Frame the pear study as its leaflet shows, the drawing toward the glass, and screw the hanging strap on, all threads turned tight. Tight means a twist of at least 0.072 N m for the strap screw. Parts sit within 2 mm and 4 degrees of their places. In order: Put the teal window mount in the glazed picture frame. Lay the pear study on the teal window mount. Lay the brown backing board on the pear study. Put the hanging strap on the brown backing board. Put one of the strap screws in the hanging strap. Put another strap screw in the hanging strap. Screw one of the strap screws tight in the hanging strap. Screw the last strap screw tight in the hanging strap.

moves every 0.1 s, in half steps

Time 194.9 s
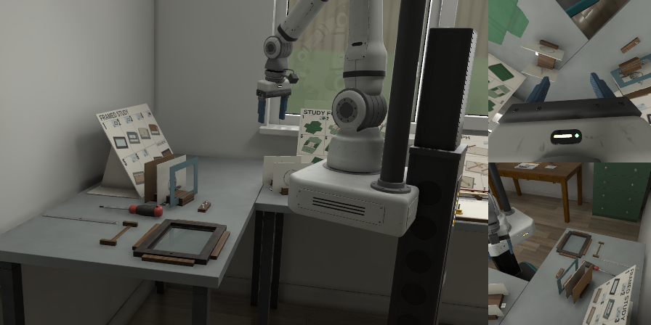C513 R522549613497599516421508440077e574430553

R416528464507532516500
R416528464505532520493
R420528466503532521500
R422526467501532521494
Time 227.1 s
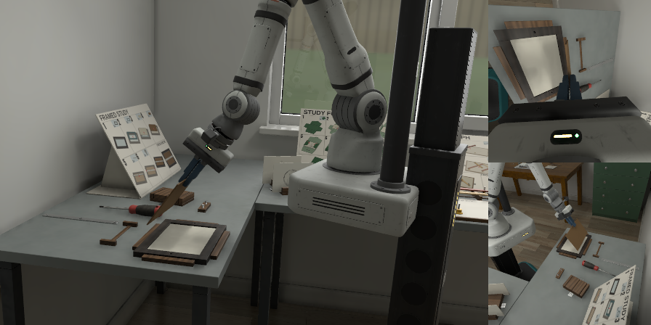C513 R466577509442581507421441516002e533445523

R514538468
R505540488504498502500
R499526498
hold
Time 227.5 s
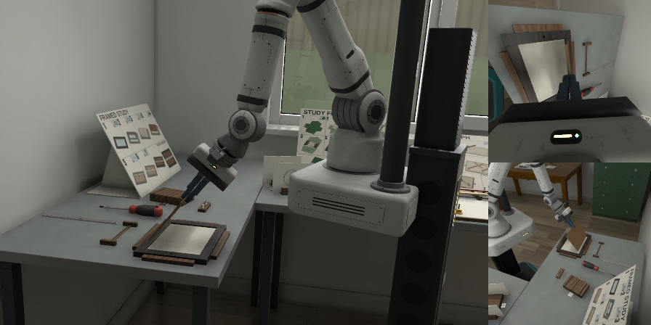C513 R468585505439579510422439512002e528450515

hold
hold
R500500500
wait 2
R500510500503502501500
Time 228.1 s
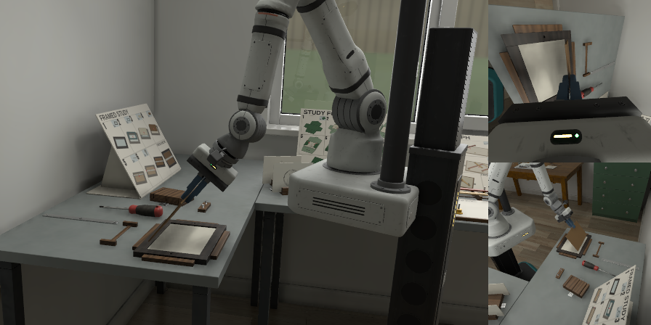C513 R468585505439579510422439512002e528450515

R499522498504504500500
R498524497504504500500
R500518496
R501510497
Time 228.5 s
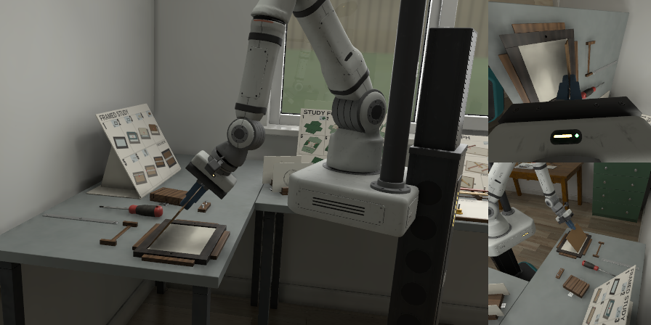C513 R468589504440579513422439512002e525454511

R499506494
R498502497
R501502502497498499500
R499502505496496500500
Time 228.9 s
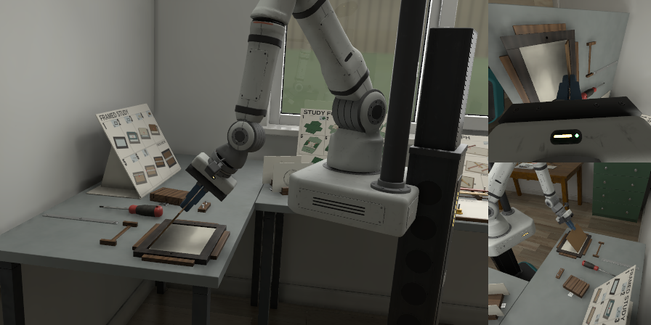C513 R468590504440579513422438513002e524454511

R499502505496496500530
hold
hold
hold
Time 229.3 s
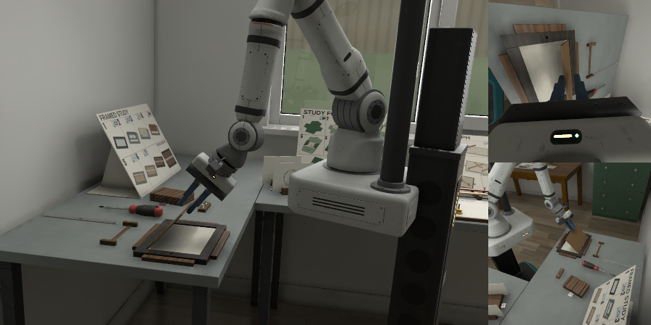C513 R468590505439579510422438512022e524454512

hold
hold
R502502499
R507518500
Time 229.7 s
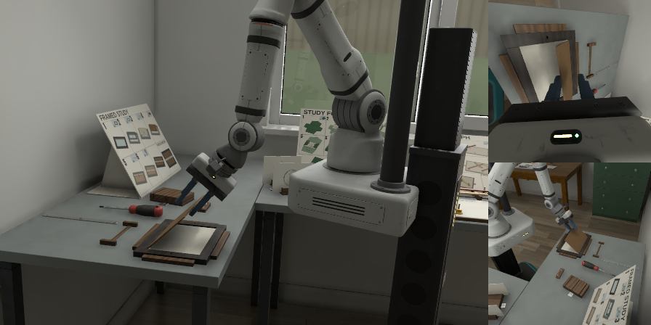C513 R468590505439579510422438512032e524454512

R513536499
R520546498
R521548497
R520544498
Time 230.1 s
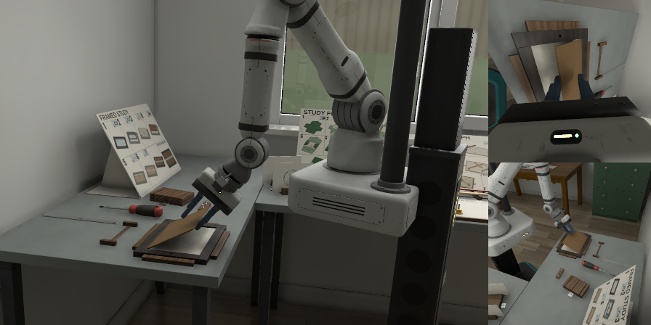C513 R472600504439579510422438512032e519461507

R515540498
R515532498499500498500
R517524497499500494500
R524514497499500487500
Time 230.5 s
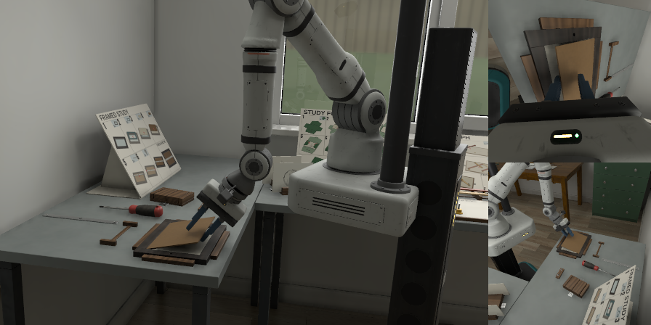C513 R475606503442581510420441513032e516466502

R526504496496500481500
R523494496491500482500
R514488496487502482500
R501480495482502481500
